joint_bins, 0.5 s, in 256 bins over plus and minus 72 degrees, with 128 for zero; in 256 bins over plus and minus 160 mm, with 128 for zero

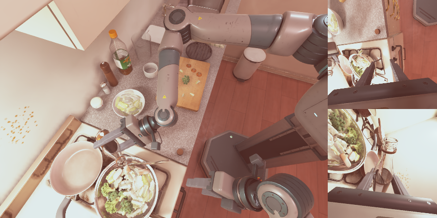R joints 82 47 -104 108 1 -62 -148, 802 -261 198, 95 -2 -32, 29 -38 88, 56. L joints 73 21 -77 126 -126 95 142, 543 -20 177, 41 -22 -88, -61 65 -45, 56. Torso joints 835. Camera 633 -68 737, -15 -42 -89, -92 38 -2

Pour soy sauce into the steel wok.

120 145 135 146 133 144 148 91 128 128 128 128 128 128 128 112 128
